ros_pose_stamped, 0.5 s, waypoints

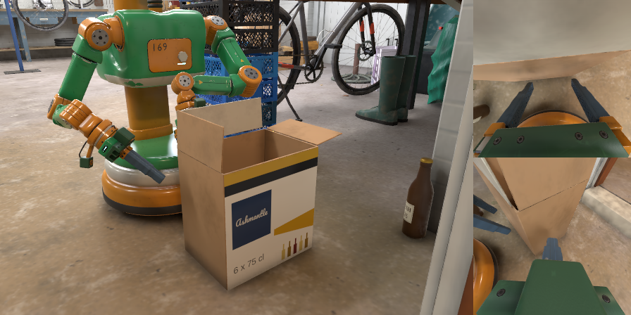R 377 -166 243, 52 58 -63, 75 -67 0, 0. L 313 -14 215, 43 -1 -90, 2 -100 2, 80. Camera 1101 -441 573, -77 53 -35, 57 82 -2
right_pose: {position: {x: 0.3769, y: -0.1664, z: 0.2427}, orientation: {x: -0.825, y: -0.369, z: -0.390, w: 0.175}}
right_gripper: {position: 0.0000}
left_pose: {position: {x: 0.3135, y: -0.0143, z: 0.2147}, orientation: {x: 0.976, y: 0.011, z: 0.218, w: 0.006}}
left_gripper: {position: 0.0797}

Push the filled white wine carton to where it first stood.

right_pose: {position: {x: 0.3771, y: -0.1658, z: 0.1964}, orientation: {x: -0.825, y: -0.369, z: -0.390, w: 0.174}}
left_pose: {position: {x: 0.3137, y: -0.0147, z: 0.1686}, orientation: {x: 0.976, y: 0.011, z: 0.217, w: 0.006}}
